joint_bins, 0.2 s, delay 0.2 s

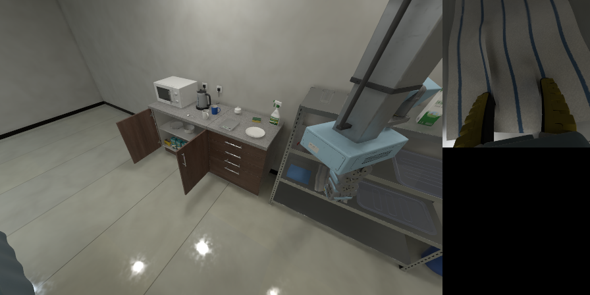R joints 28 6 -19 7 -9 -11 126, 657 230 510, 45 39 -80, 65 -76 0, 75. Torso joints 208. Base. Camera -665 -330 1816, 27 74 -62, 94 -34 0

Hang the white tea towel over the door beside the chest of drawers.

128 127 128 129 128 128 126 160 128 128 128 128
